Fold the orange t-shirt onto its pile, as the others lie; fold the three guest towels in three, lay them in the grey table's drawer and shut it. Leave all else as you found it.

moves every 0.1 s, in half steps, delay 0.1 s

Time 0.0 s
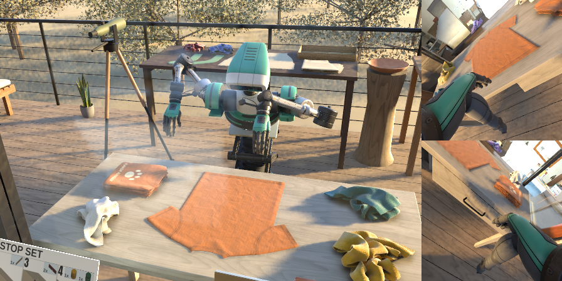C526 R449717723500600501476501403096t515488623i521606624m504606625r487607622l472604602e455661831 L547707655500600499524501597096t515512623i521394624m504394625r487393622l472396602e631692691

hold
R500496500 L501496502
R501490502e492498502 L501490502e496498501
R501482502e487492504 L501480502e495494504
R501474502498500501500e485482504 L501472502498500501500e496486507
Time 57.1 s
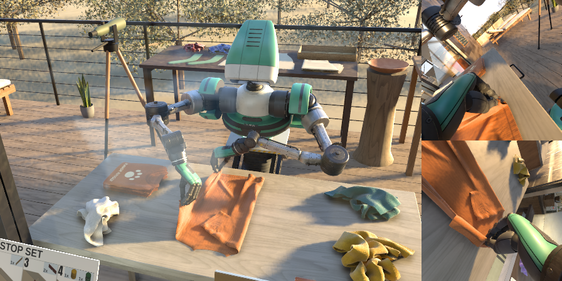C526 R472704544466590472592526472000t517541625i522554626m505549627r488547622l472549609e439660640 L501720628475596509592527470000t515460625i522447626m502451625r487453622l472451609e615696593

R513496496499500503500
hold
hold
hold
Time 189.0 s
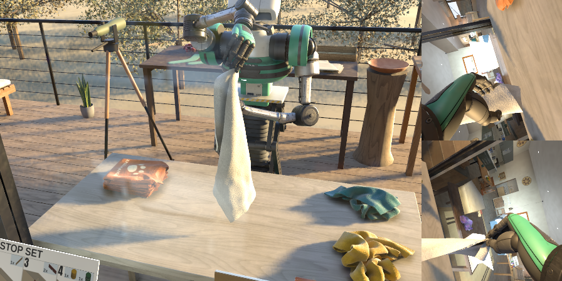C526 R517588554455584469528480406000t514541625i522553627m505542622r488547622l472549610e482576657 L514681587536547419591501541050t515486624i521421625m504421625r488420622l473418609e598675658

hold
hold
hold
hold
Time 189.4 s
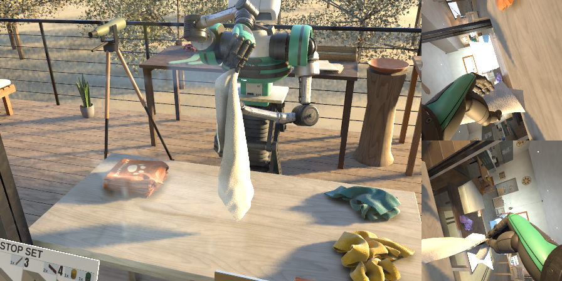C526 R517588554455583469528480406000t514541625i522553627m505542622r488547622l472549610e483576657 L514681587535547419591501540050t515486624i521421625m504421625r488420622l473418609e598675658

hold
hold
hold
hold
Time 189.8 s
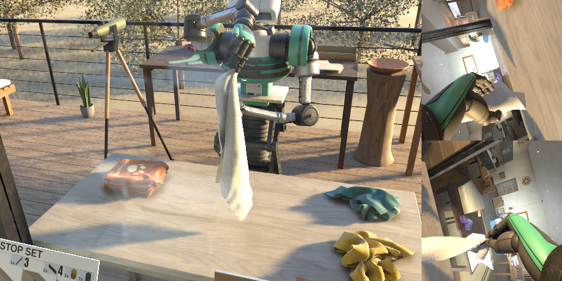C526 R517588554455583469528480406000t514541625i522553627m505542622r488547622l472549610e483576657 L514681587535547419591501540050t515486624i521421625m504421625r488420622l473418609e598675658

hold
hold
hold
hold
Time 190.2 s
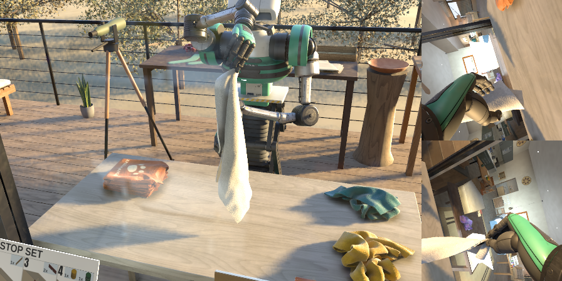C526 R517588554455583469528480406000t514541625i522553627m505542622r488547622l472549610e483576657 L514681587535547419591501540050t515486624i521421625m504421625r488420622l473418609e598675658

hold
hold
hold
hold
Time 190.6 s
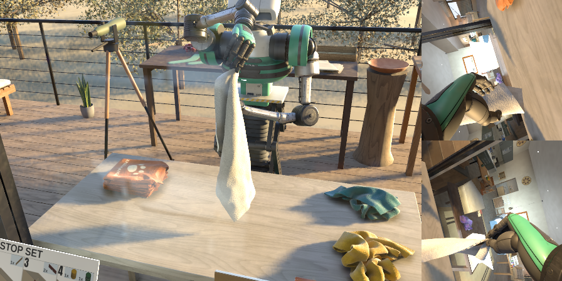C526 R517588554455583469528480406000t514541625i522553627m505542622r488547622l472549610e483576657 L514681587535547419591501540050t515486624i521421625m504421625r488420622l473418609e598675658

hold
hold
hold
hold
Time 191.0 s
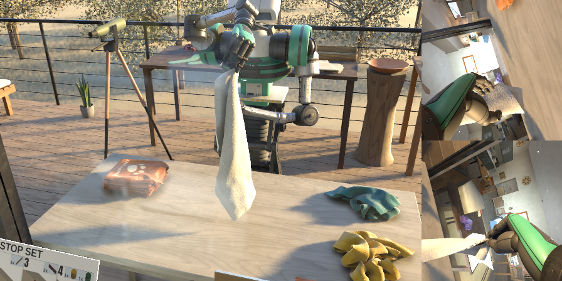C526 R517588554455583469528480406000t514541625i522553627m505542622r488547622l472549610e483576657 L514681587535547419591501540050t515486624i521421625m504421625r488420622l473418609e598675658

hold
hold
hold
hold
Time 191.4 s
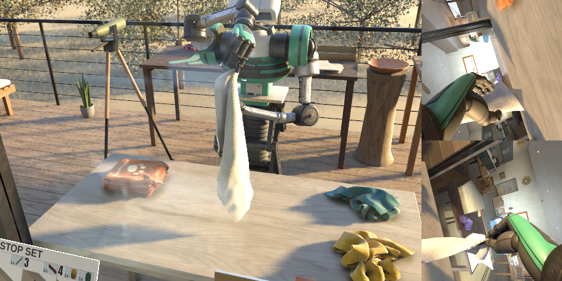C526 R517588554455583469528480406000t514541625i522553627m505542622r488547622l472549610e483576657 L514681587535547419591501540050t515486624i521421625m504421625r488420622l473418609e598675658

hold
hold
hold
hold
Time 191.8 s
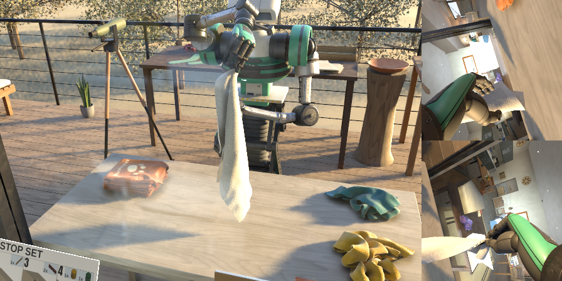C526 R517588554455583469528480406000t514541625i522553627m505542622r488547622l472549610e483576657 L514681587535547419591501540050t515486624i521421625m504421625r488420622l473418609e598675658

hold
hold
hold
hold
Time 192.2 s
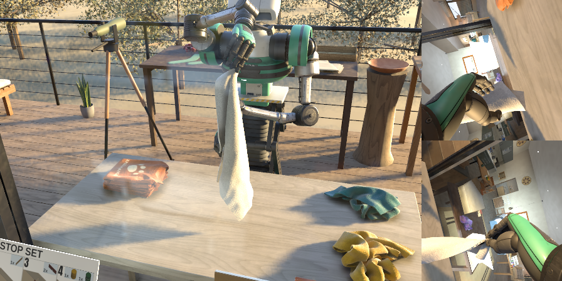C526 R517588554455583469528480406000t514541625i522553627m505542622r488547622l472549610e483576657 L514681587535547419591501540050t515486624i521421625m504421625r488420622l473418609e598675658

hold
hold
hold
hold
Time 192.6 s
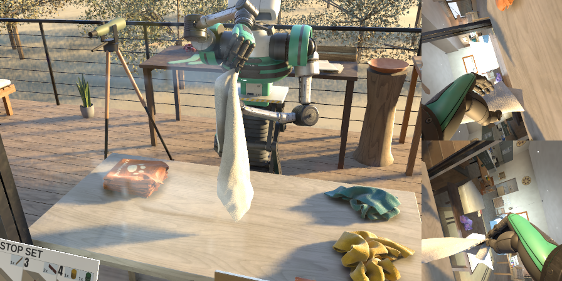C526 R517588554455583469528480406000t514541625i522553627m505542622r488547622l472549610e483576657 L514681587535547419591501540050t515486624i521421625m504421625r488420622l473418609e598675658

hold
hold
hold
hold
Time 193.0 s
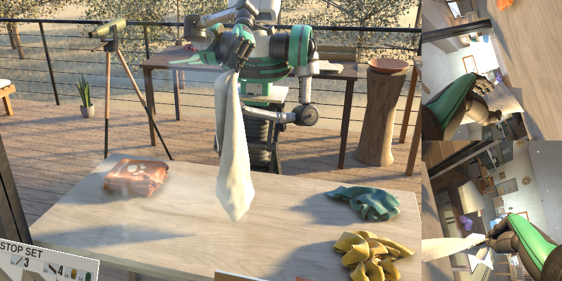C526 R517588554455583469528480406000t514541625i522553627m505542622r488547622l472549610e483576657 L514681587535547419591501540050t515486624i521421625m504421625r488420622l473418609e598675658

hold
hold
hold
hold
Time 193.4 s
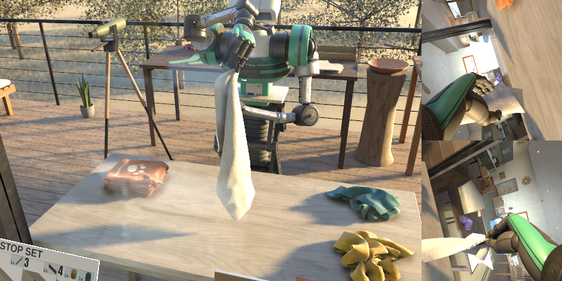C526 R517588554455583469528480406000t514541625i522553627m505542622r488547622l472549610e483576657 L514681587535547419591501540050t515486624i521421625m504421625r488420622l473418609e598675658

hold
hold
hold
hold
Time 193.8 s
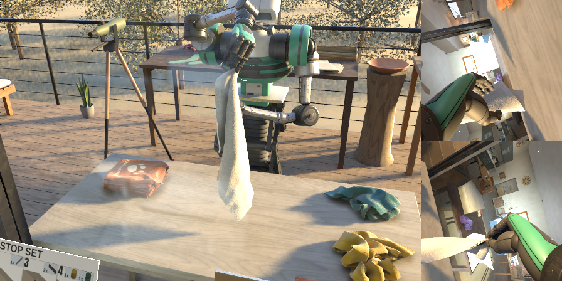C526 R517588554455583469528480406000t514541625i522553627m505542622r488547622l472549610e483576657 L514681587535547419591501540050t515486624i521421625m504421625r488420622l473418609e598675658

hold
hold
hold
hold
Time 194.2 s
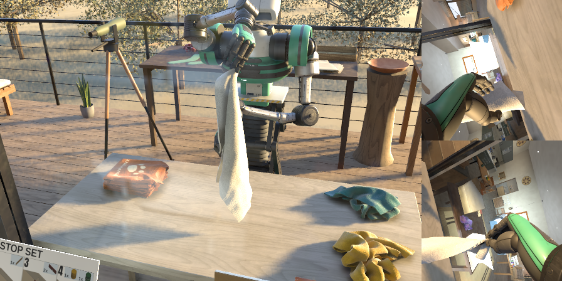C526 R517588554455583469528480406000t514541625i522553627m505542622r488547622l472549610e483576657 L514681587535547419591501540050t515486624i521421625m504421625r488420622l473418609e598675658

hold
hold
hold
hold
hold
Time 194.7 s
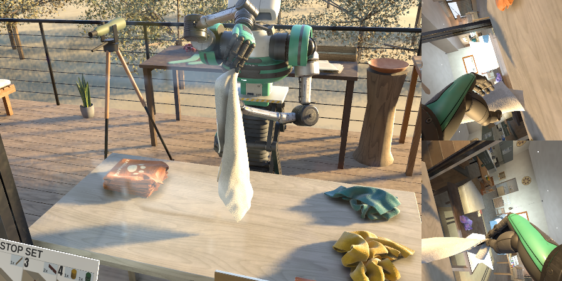C526 R517588554455583469528480406000t514541625i522553627m505542622r488547622l472549610e483576657 L514681587535547419591501540050t515486624i521421625m504421625r488420622l473418609e598675658

hold
hold
hold
hold
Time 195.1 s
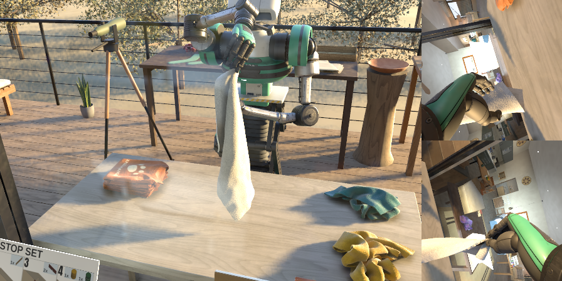C526 R517588554455583469528480406000t514541625i522553627m505542622r488547622l472549610e483576657 L514681587535547419591501540050t515486624i521421625m504421625r488420622l473418609e598675658

hold
hold
hold
hold
hold
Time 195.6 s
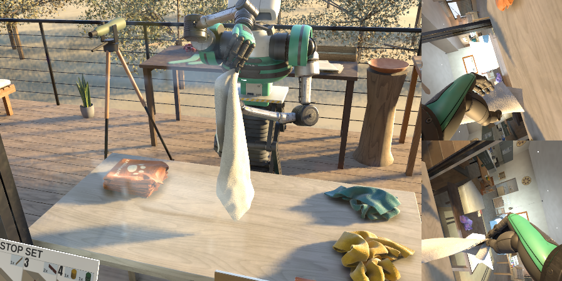C526 R517588554455583469528480406000t514541625i522553627m505542622r488547622l472549610e483576657 L514681587535547419591501540050t515486624i521421625m504421625r488420622l473418609e598675658

hold
hold
hold
hold
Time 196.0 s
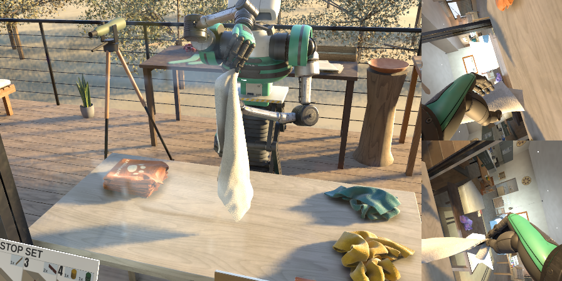C526 R517588554455583469528480406000t514541625i522553627m505542622r488547622l472549610e483576657 L514681587535547419591501540050t515486624i521421625m504421625r488420622l473418609e598675658

hold
hold
hold
hold
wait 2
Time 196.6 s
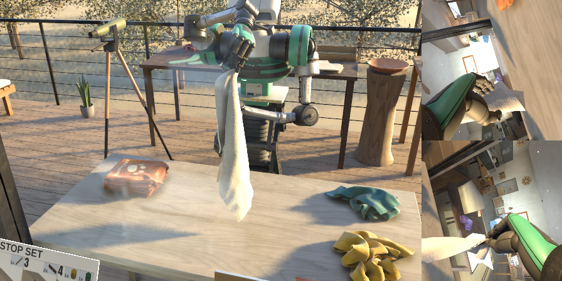C526 R517588554455583469528480406000t514541625i522553627m505542622r488547622l472549610e483576657 L514681587535547419591501540050t515486624i521421625m504421625r488420622l473418609e598675658

hold
hold
hold
hold
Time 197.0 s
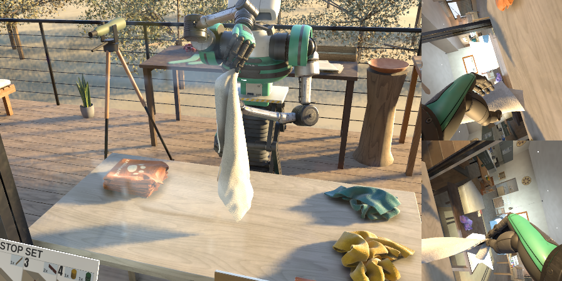C526 R517588554455583469528480406000t514541625i522553627m505542622r488547622l472549610e483576657 L514681587535547419591501540050t515486624i521421625m504421625r488420622l473418609e598675658

hold
hold
hold
hold
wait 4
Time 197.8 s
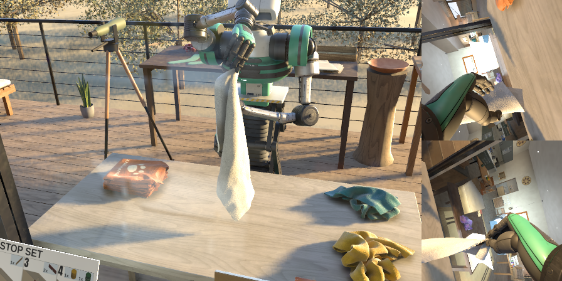C526 R517588554455583469528480406000t514541625i522553627m505542622r488547622l472549610e483576657 L514681587535547419591501540050t515486624i521421625m504421625r488420622l473418609e598675658

hold
hold
hold
hold
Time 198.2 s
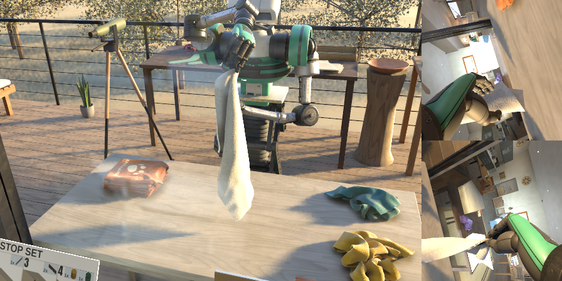C526 R517588554455583469528480406000t514541625i522553627m505542622r488547622l472549610e483576657 L514681587535547419591501540050t515486624i521421625m504421625r488420622l473418609e598675658

hold
hold
hold
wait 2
Le507488477
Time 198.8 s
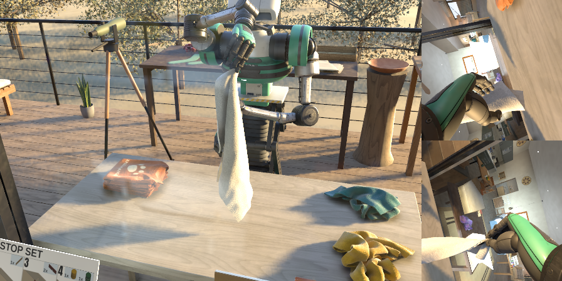C526 R517588554455583469528480406000t514541625i522553627m505542622r488547622l472549610e483576657 L514681587535547419591501540050t515486624i521421625m504421625r488420622l473418609e598675658

Le518474446
Le520462428
R500500500 Le518456427
Le513450430
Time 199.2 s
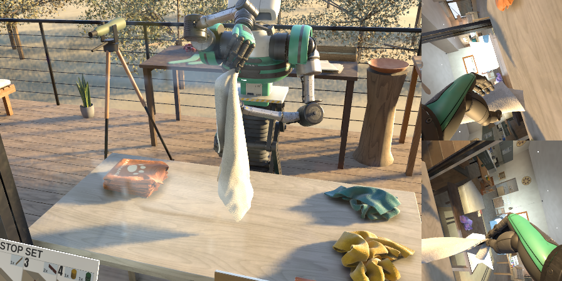C526 R517588554455583469528480406000t514541625i522553627m505542622r488547622l472549610e483576657 L514681587535547419591501540050t515486624i521421625m504421625r488420622l473418609e602668645

L500500500e510446435
L500500500501500497500e505444439
L500500500e500442443
Le497440446
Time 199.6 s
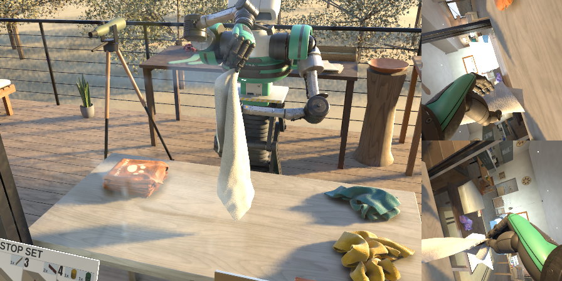C526 R517588554455583469528480406000t514541625i522553627m505542622r488547622l472549610e483576657 L514681587536546419591500540050t515486624i521421625m504421625r488420622l473418609e603659635

L502500499e494436451
Lt500503500i500497500m500497500r500497500l500497500e492442458
R501498502 L498498501501498502500t500505500i500495500m500495500r500495500l500496500
L497498503501496502500l500496500
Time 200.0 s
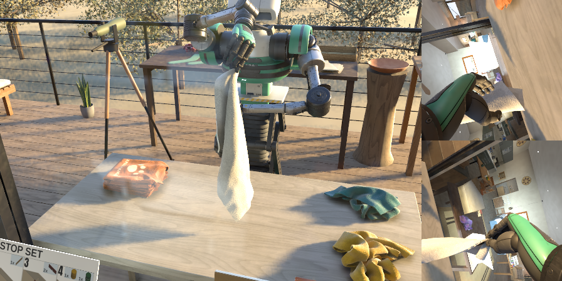C526 R517589554455583469528480406000t514541625i522553627m505542622r488547622l472549610e483576657 L514681587536546419591500541055t515488624i521418625m504418625r488417622l473415609e602646624

R503498503 L495496504501494502500e485498499
R503498503 L492496503501494502500
R503498503 L492496501501492502500
R503498503 L491494503501490502500
